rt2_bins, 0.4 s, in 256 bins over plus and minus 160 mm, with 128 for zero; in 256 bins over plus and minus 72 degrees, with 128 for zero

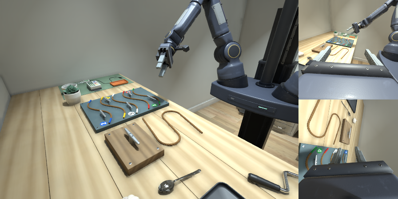R 510 -284 996, 78 39 -50, 46 19 87, 42. L 454 178 1037, 13 -99 -7, -99 -13 2, 110. Camera 978 198 1186, -57 -69 -44, -76 65 -3

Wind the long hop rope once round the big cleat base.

0 171 156 102 81 132 161 159 128 128 128 128 128 128 0
